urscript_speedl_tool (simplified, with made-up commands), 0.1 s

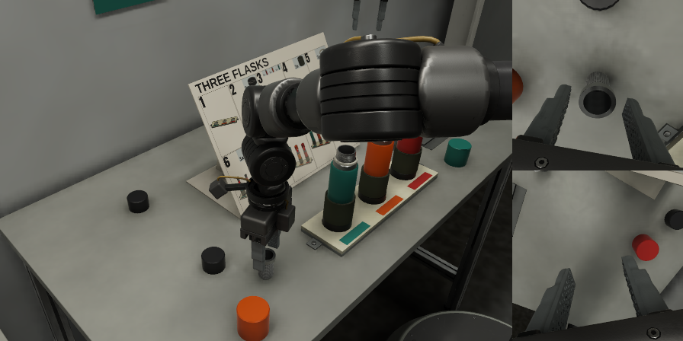R 280 415 1210, 0 100 0, -100 0 9, 48. L 20 629 625, 0 100 0, 43 0 90, 53. Base. Camera 687, 0 58 81, 100 0 0

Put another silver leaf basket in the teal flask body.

right: speedl(in_tool([0.000, 0.000, 0.000, 0.00, 0.00, 0.00]), a=5)
right: rq_move(143)
left: speedl(in_tool([0.000, 0.000, 0.000, 0.02, 0.04, 0.00]), a=5)
left: rq_move(186)
set_base([0.000, 0.000, 0.00])
